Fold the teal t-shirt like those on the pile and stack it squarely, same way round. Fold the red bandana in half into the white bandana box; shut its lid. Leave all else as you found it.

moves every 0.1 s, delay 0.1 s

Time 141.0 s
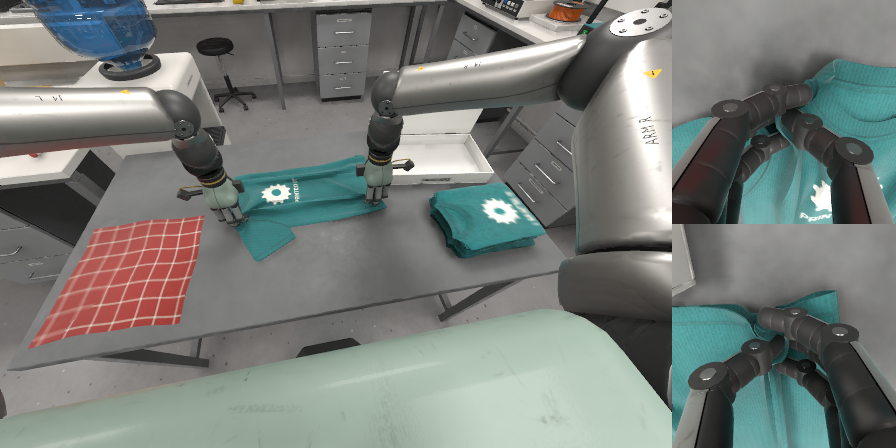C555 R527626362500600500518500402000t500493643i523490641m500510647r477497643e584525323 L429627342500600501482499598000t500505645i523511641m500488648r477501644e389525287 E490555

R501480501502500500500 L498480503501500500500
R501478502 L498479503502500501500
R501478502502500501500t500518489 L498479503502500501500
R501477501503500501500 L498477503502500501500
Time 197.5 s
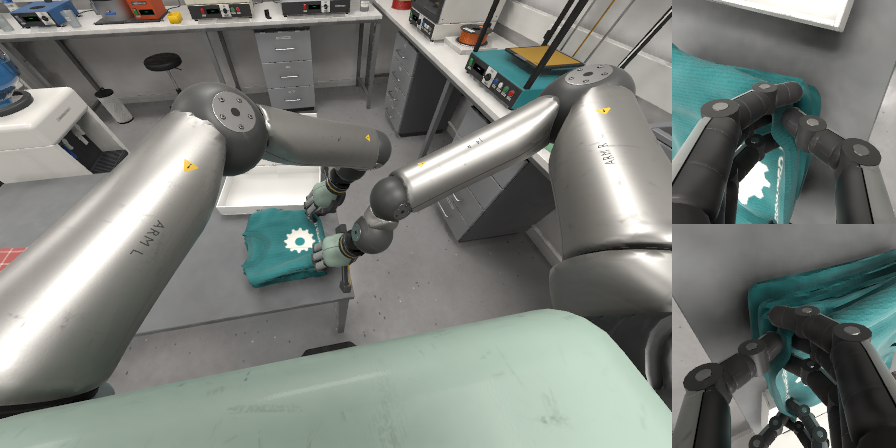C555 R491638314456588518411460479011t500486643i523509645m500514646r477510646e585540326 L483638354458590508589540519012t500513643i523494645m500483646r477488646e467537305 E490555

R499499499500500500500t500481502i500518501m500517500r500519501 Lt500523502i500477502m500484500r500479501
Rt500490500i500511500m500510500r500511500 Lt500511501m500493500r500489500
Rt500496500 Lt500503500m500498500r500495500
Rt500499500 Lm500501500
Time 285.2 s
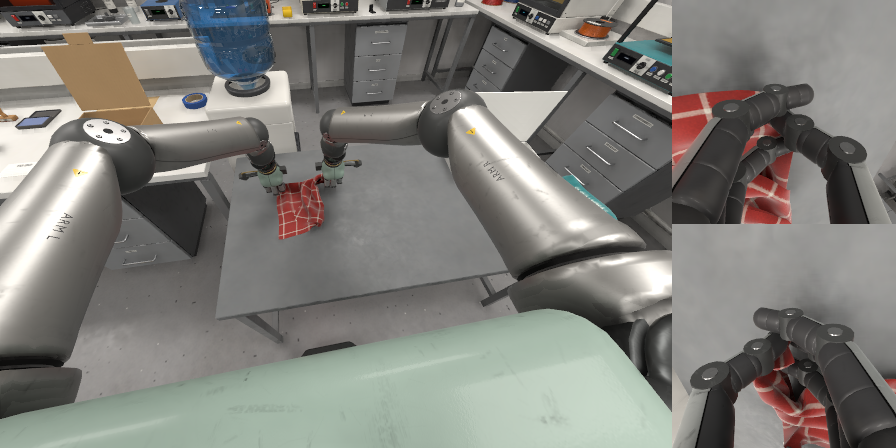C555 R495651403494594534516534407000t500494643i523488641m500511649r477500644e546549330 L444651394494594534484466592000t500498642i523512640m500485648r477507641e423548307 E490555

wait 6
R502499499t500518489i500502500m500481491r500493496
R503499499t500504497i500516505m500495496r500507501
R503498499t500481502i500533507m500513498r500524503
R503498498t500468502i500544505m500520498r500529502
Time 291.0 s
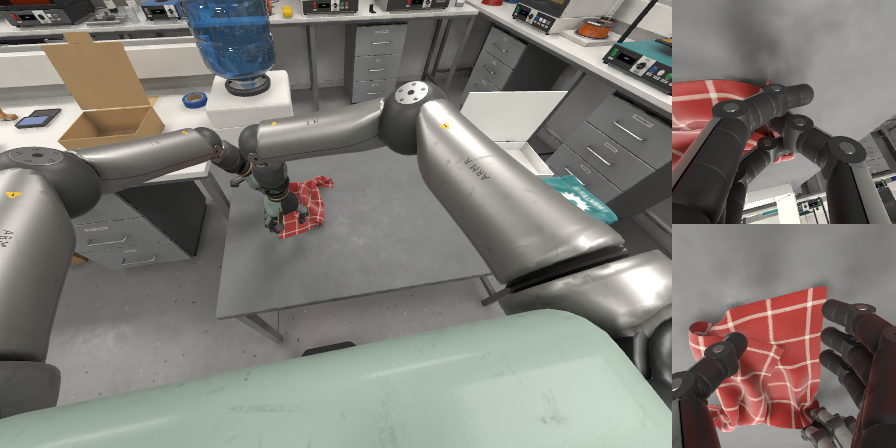C555 R462644349499600509402501483059t500461645i523537647m500537647r477537647e529545326 L444649393536587534477473594000t500497641i523512640m500485648r477507641e403554300 E490555

hold
R501502500499500500500
R501505502
R501507502499500500500
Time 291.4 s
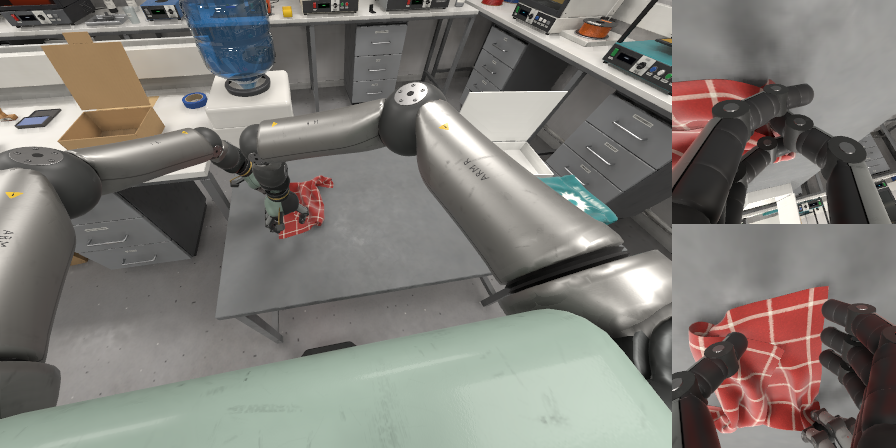C555 R462645350499600508402500482059t500461645i523537647m500537647r477537647e529546325 L444649393536587534478473594000t500497641i523512640m500485648r477507641e403554300 E490555

R501507502498501500500
R502508502498500500500
R502509503499500500500
R502510502499500500500
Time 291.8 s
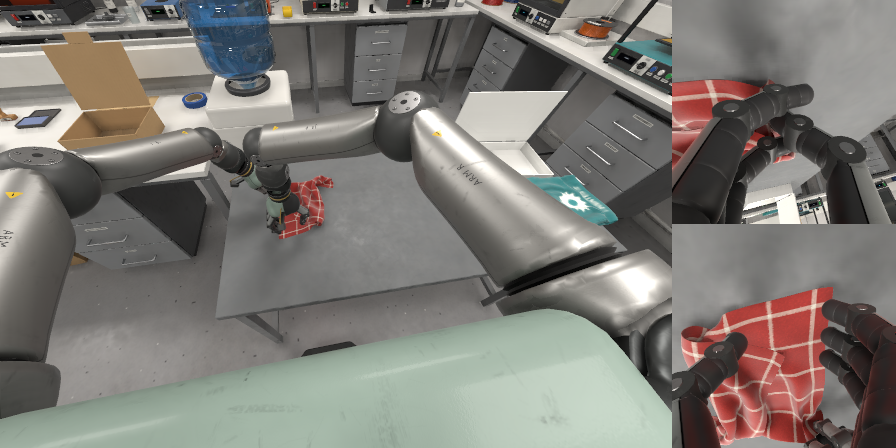C555 R462649351499600505401500483059t500461645i523537647m500537647r477537647e528549325 L444649393536587534478473594000t500497641i523512640m500485648r477507641e403554300 E490555

R501509501499500500500
R501508501499500500500
R501508500
R502508500
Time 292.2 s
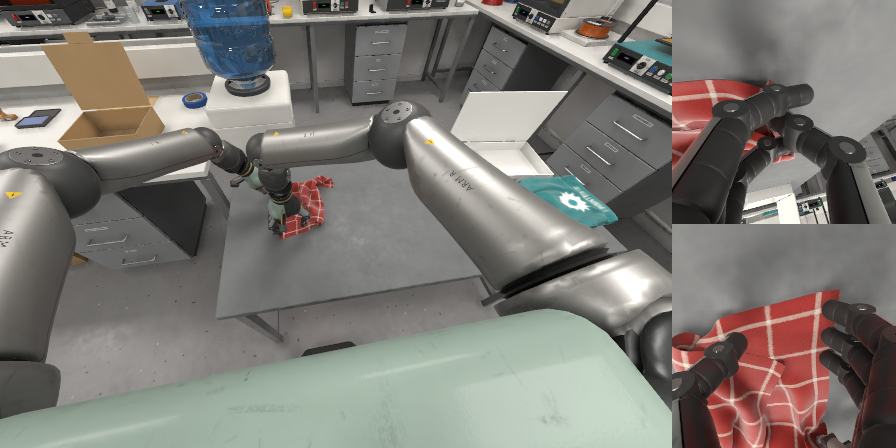C555 R462653352500600504401500483059t500461645i523537647m500537647r477537647e526552324 L444649393536587534478473594000t500497641i523512640m500485648r477507641e403554300 E490555

R502507499
R501505499
R501504499
R501503499
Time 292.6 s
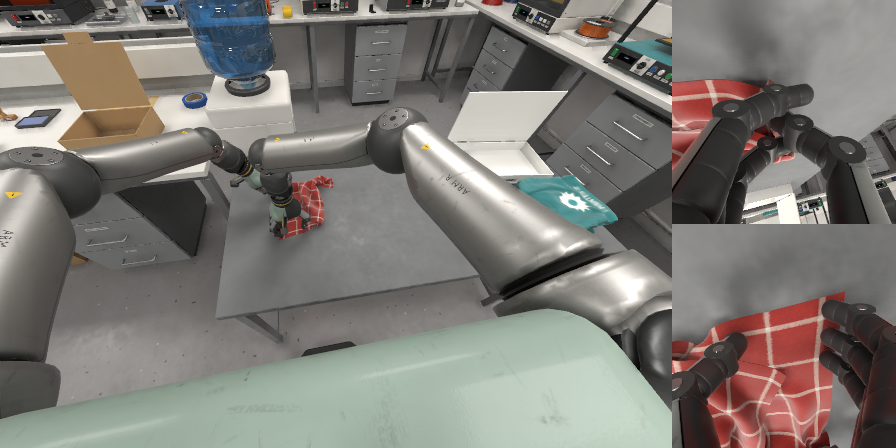C555 R462656352499600504401500483059t500461645i523537647m500537647r477537647e526553324 L444649393536587534478473594000t500497641i523512640m500485648r477507641e403554300 E490555

R502504499i500501500
R502504499
Ri500502501
hold
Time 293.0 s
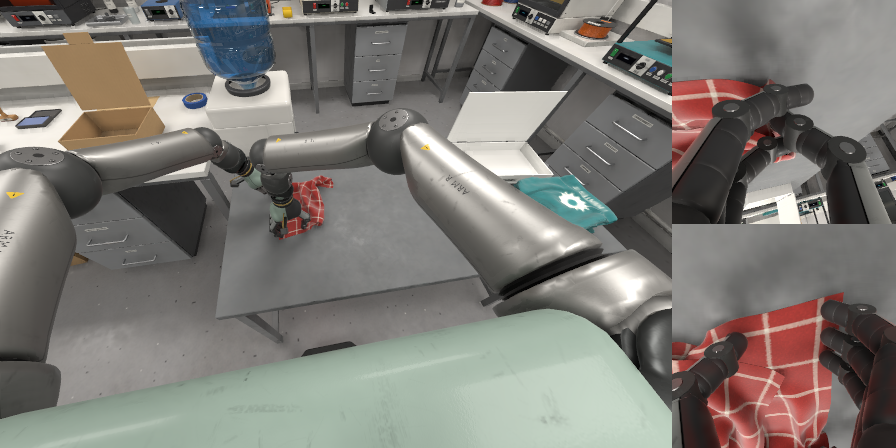C555 R462656352498600503401499483059t500461645i523537646m500537647r477537647e526554324 L444649393536587534478473594000t500497641i523512640m500485648r477507641e403554300 E490555

hold
Rt500504500i500497501m500497500r500496500
Rt500505500i500495501m500495500r500495500
Rr500495500
Rt500505500m500495500r500495500
Rt500505500i500495501m500495500r500494500
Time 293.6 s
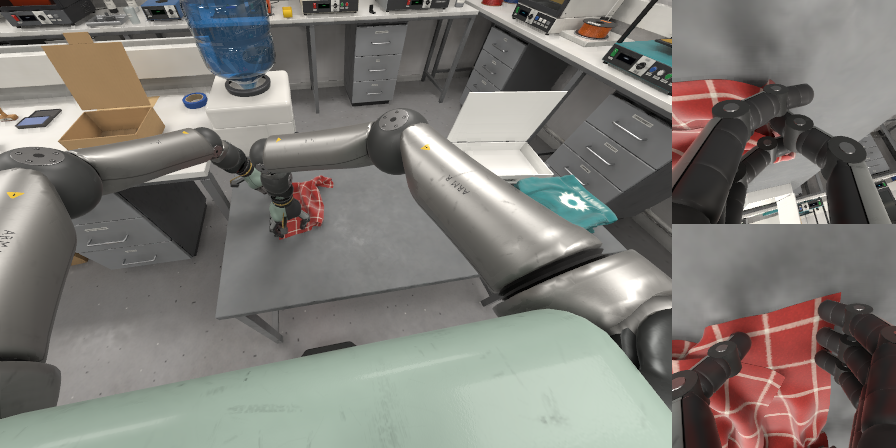C555 R462656352498600503401499483050t500465645i523534646m500533647r477532647e526554324 L444649393536587534478473594000t500497641i523512640m500485648r477507641e403554300 E490555

Rt500506500m500495500r500494500
R503504499t500506500m500495500r500494500
Rt500506500i500495501m500495500r500494500
Rt500506500m500495500r500494500
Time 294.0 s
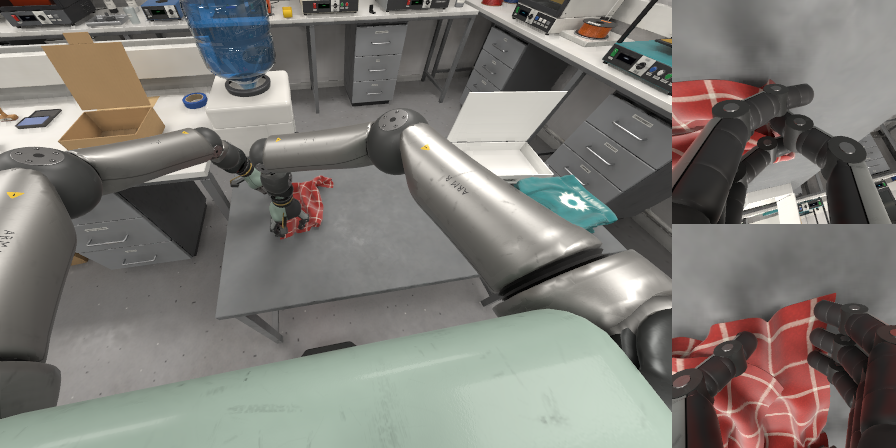C555 R462656352498600503401499483039t500470645i523531646m500527647r477525647e526554324 L444649393536587534478473594000t500497641i523512640m500485648r477507641e403554300 E490555

Rt500506500i500495501m500495500r500494500
Rt500506500m500495500r500494500
Rt500506499i500495500m500495500r500494499
Rt500506499i500495500m500495500r500494499
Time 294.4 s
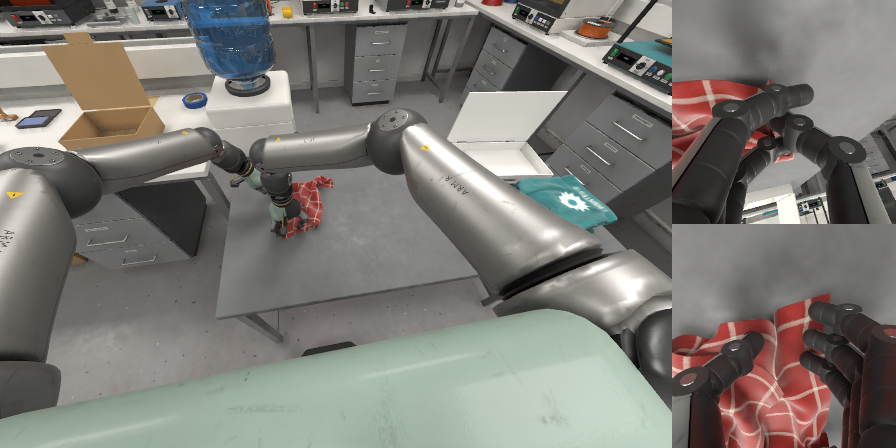C555 R462656352499600503401499483027t500476645i523526646m500521647r477518647e526554324 L444649393536587534478473594000t500497641i523512640m500485648r477507641e403554300 E490555

Rt500506500m500495500r500494500
Ri500496501m500495500
Rt500504500i500497501m500495500r500495500
Rt500505500i500497501m500495500r500495500
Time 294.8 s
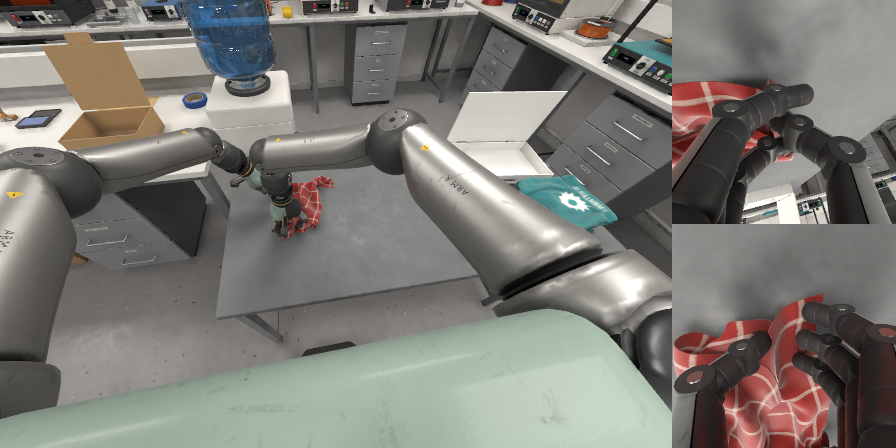C555 R462656352499600503401499483016t500482645i523521646m500516647r477512647e525554324 L444649393536587534478473594000t500497641i523512640m500485648r477507641e403554300 E490555

Rt500505500i500496501m500495500r500495500
Rt500505500m500495500r500495500
Rt500504500i500497501m500495500r500495500
Rt500504500i500497501m500495500r500494500
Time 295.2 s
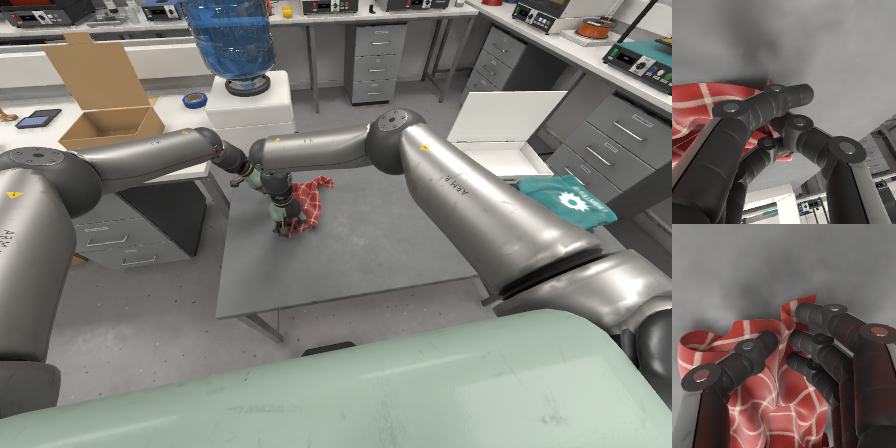C555 R462656352499600503401500483005t500487645i523517646m500510647r477506647e525554324 L444649393536587534478473594000t500497641i523512640m500485648r477507641e403554300 E490555

Rt500504500i500497501m500495500r500494500
Rt500504500i500497501m500495500
Rt500505500i500497501m500494500
Rt500500499i500496501m500499500
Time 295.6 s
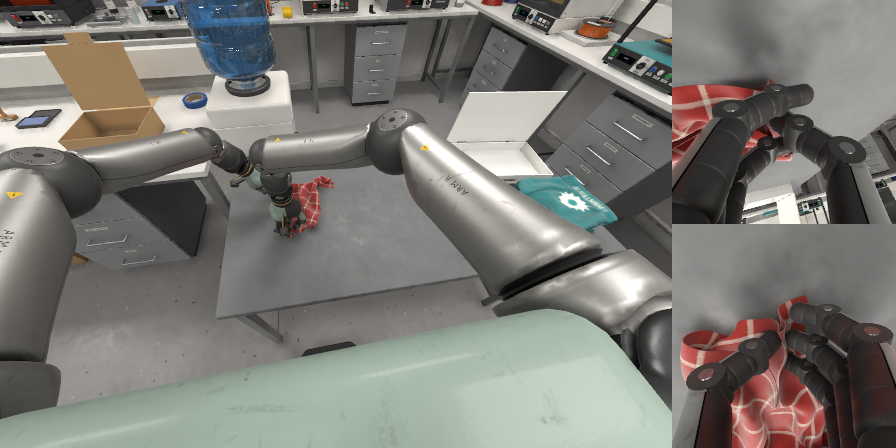C555 R462656353499600504401500483001t500489645i523513646m500508647r477502647e525554324 L444649393536587534478473594000t500497641i523512640m500485648r477507641e403554300 E490555

Rt500500499i500495500m500499499
Ri500495500
Ri500495500
hold
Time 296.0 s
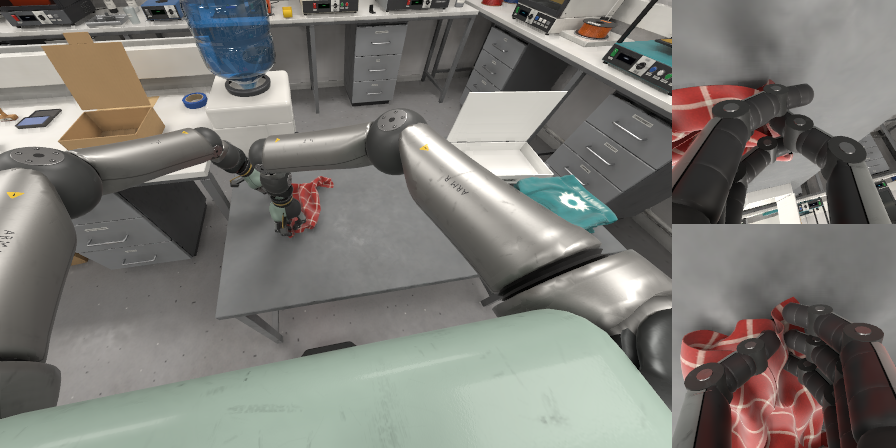C555 R462656352499600504401500483002t500488645i523507646m500508647r477501647e525554324 L444649393536587534478473594000t500497641i523512640m500485648r477507641e403554300 E490555

Rt500500501i500496501
Ri500496501
Ri500496500
Rt500505498i500499499m500497499r500497498
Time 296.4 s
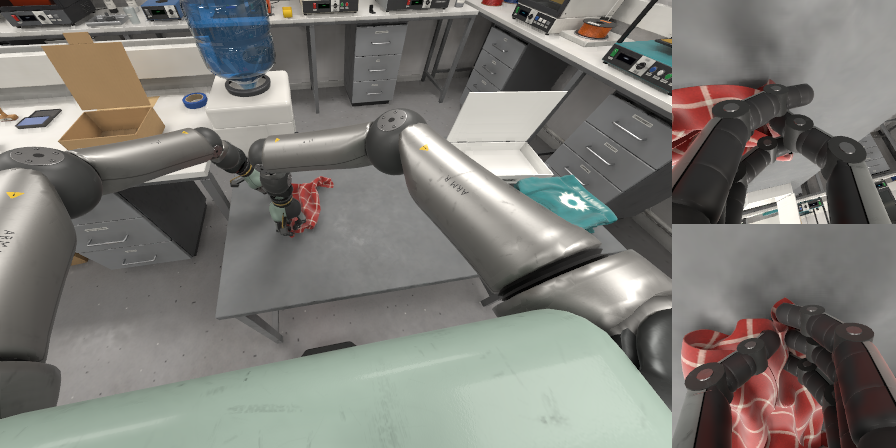C555 R462656352499600504401500483002t500488645i523503646m500508647r477501647e525554324 L444649393536587534478473594000t500497641i523512640m500485648r477507641e403554300 E490555

Rt500514494i500495497m500492497r500492496
Rt500522488i500490495m500487494r500488494
Rt500524487i500489495m500486494r500489494
Ri500492496m500485494
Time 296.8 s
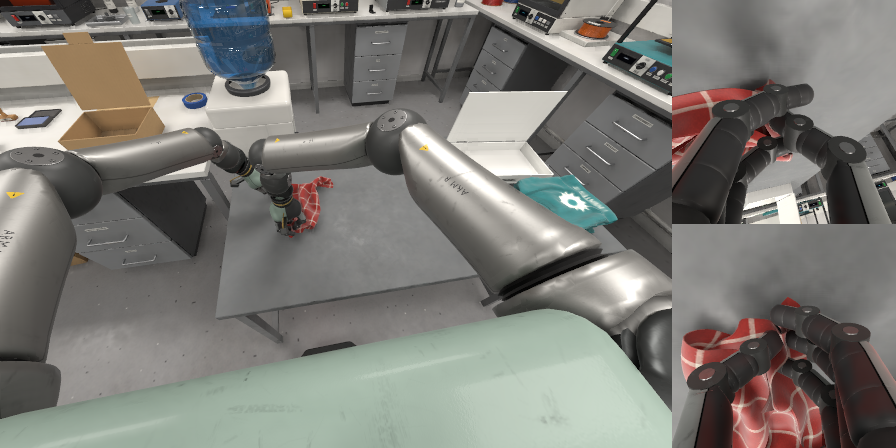C555 R462656352499600504401500483000t500491644i523497644m500509646r477492643e525554324 L444649393536587534478473594000t500497641i523512640m500485648r477507641e403554300 E490555

hold
hold
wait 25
R501496497 L501495499
R502489497 L501490499499500501500
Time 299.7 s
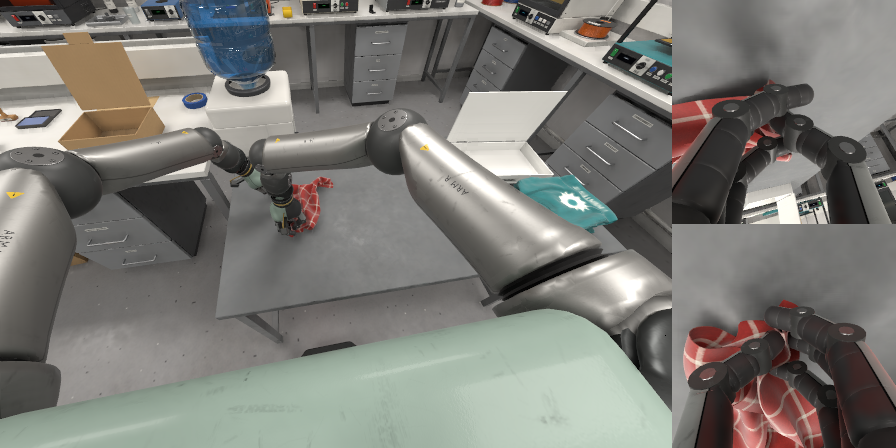C555 R462656352499600504401500483000t500492644i523495642m500509647r477490641e526553324 L444649393536587534478473594000t500497641i523512640m500485648r477507641e403553300 E490555

R502483497501500501500r500498499 L501486499
R503479497502499501500m500481492 L502485498
R504477497 L502485497499500501500
R503477497501499501500t500516490m500479491 L503484498498499501500
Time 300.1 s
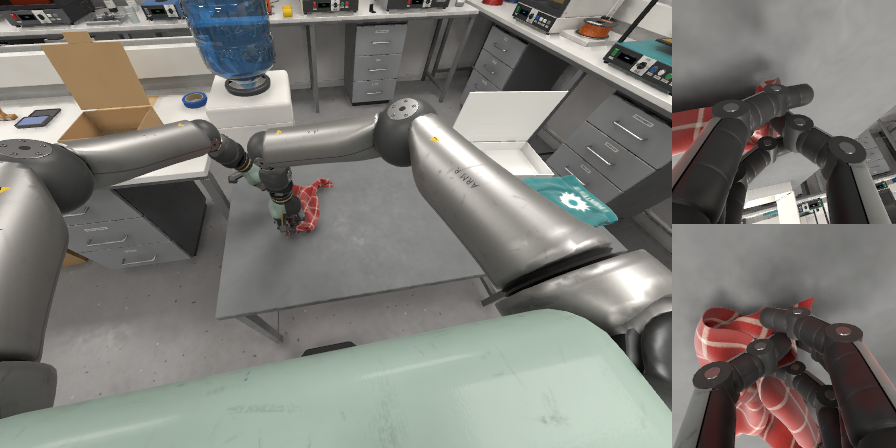C555 R463648351499600505402500482000t500498642i523492641m500513649r477489641e529548326 L444644393535588533478474594000t500497641i523512640m500485648r477507641e403549300 E490555

R503477497502499501500e507484502 L503483499
R505475498502499501500e506482501 L502481499499499501500
R505474497501498500500e506479500 L502480498498499501500
R506473496502498500500e506476499 L503479496498499501500
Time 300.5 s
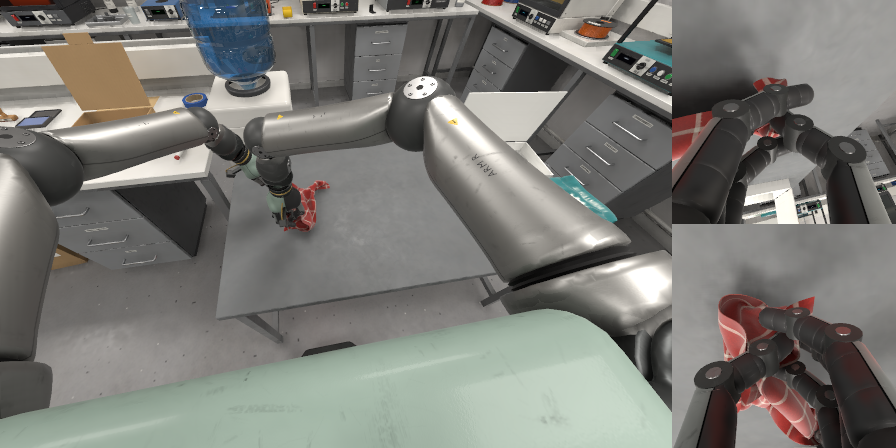C555 R464638351497600508402499480000t500499641i523492641m500514649r477489641e533540326 L444637393534589531477476594000t500497641i523512640m500485648r477507641e403545300 E490555

R506473496502498501500e507477499 L503477497498499501500
R506474496502497501500 L502477497497498502500
R507473496502497500500e509480498 L503476496497498502500
R509473497502496500500e508472495 L504474495497497502500
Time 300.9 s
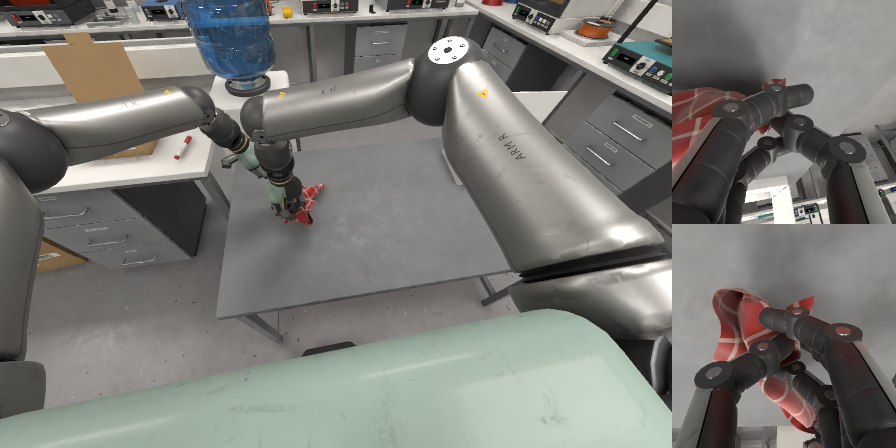C555 R466627349496599511403499476000t500499641i523492641m500514649r477489641e538530326 L445627392531590529475479594000t500497641i523512640m500485648r477507641e404538300 E490555

R511472496502495500500 L504473493496496502500
R512471495503493499500 L505471492496496502500
R514472496503492499500 L505471491495495502500
R515472496503492500500 L505471490495494501500e509480499
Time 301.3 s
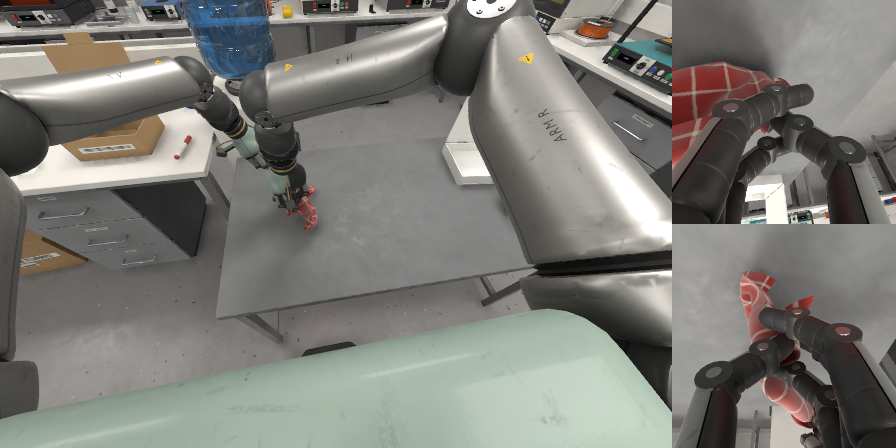C555 R471615348495599515406501467000t500499641i523492641m500514649r477489641e544519324 L446615389527593525470483594000t500497641i523512640m500485648r477507641e406530299 E490555

R515473496503492500500 L505472489496493501500e507481498
R515473496503490499500 L505472487496493502500
R516475496502490498500 L505474486496493501500
R517476496502489498500 L505474486496492500500
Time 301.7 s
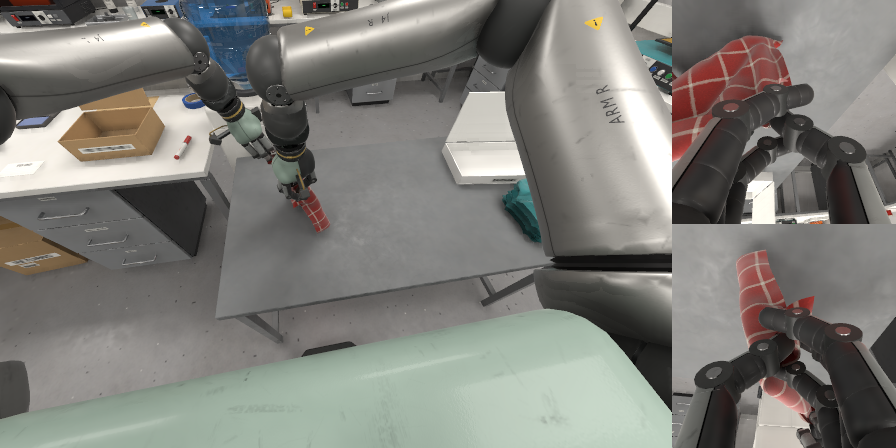C555 R477603347494598519411503454000t500499641i523492641m500514649r477489641e553511322 L448603384523595522460488591000t500497641i523512640m500485648r477507641e407522297 E490555

R517476497503488499500t500513492e520483492 L504475485497491500500
R518475497503486499500 L505475483497490500500
R519476496503485497500 L505476480498489500500
R520477497503484497500 L505477478498488500500
